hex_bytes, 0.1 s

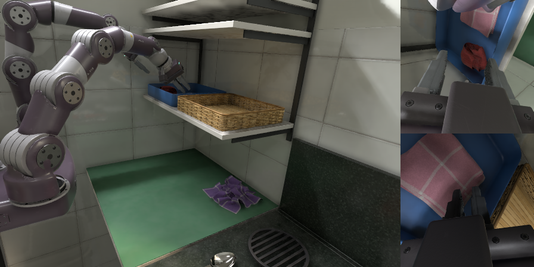R -56 158 1049, 60 70 38, 79 -61 -12, 16. L -209 70 1087, 67 65 37, -54 76 -36, 60. Base. Camera 1415, 2 33 95, 100 -6 0

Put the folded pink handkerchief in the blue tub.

7D77FD7EB81C7DD9E4C988008008008008008005CE800800800
